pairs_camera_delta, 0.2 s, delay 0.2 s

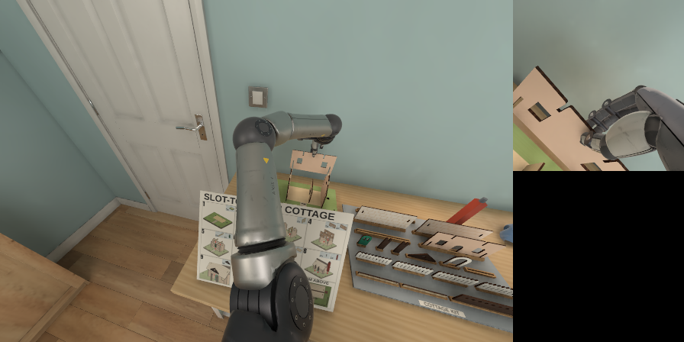R 241 -73 719, 1 75 66, 26 -64 72, 0, tips 13 33 104, 20 45 105, 5 45 105, -9 36 47. Base. Head -75 40. Camera 629, 0 -76 -64

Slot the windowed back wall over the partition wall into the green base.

position x=+0 y=+8 z=+5 grip=+1 thumb thumb_x=+2 thumb_y=+12 thumb_z=-5 index index_x=-1 index_y=-6 index_z=-3 middle middle_x=-1 middle_y=-6 middle_z=-3 ring ring_x=+0 ring_y=+0 ring_z=+0 | base forward=+0 left=+0 turn_left=+0.0 | head pan=+0.1 tilt=+0.0
